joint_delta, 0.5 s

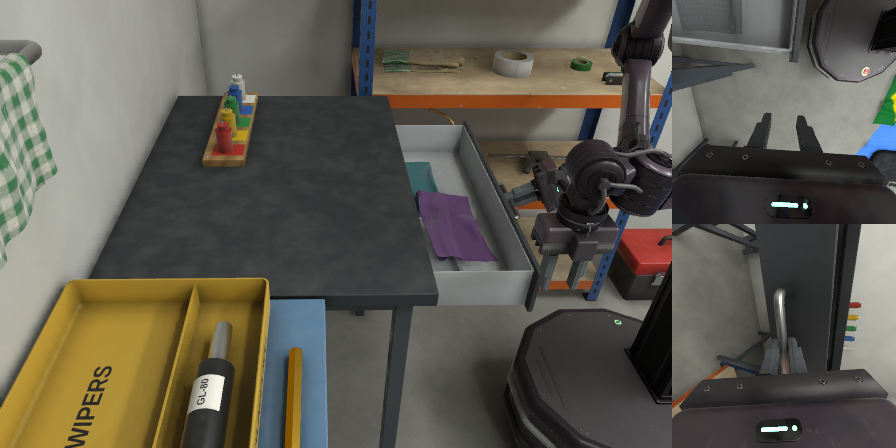R joints -12 31 -70 90 63 -12 -58, 343 -138 714, 90 0 -43, 43 0 90, 12. L joints -8 -7 12 113 -20 -105 -83, 392 254 818, 0 0 -100, -100 0 0, 36. Torso joints 756. Base. Camera 787 927 1422, -4 -81 -58, -100 4 1

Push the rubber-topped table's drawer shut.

R577477547456411459523488 L502500500498500499500499 B500500500
